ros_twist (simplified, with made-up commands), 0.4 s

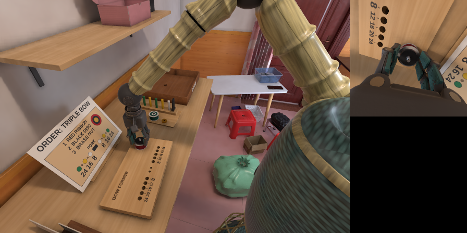R 642 197 80, 0 0 -100, 76 65 0, 51. Base. Camera 125 431 646, 59 -51 -63, -66 -75 -2

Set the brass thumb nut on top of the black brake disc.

twist: {linear: {x: 0.008, y: -0.021, z: 0.044}, angular: {x: 0.00, y: 0.00, z: 0.07}}
gripper: {position: 0.051}
cmd_vel: {linear: {x: 0.000, y: 0.000}, angular: {z: 0.000}}
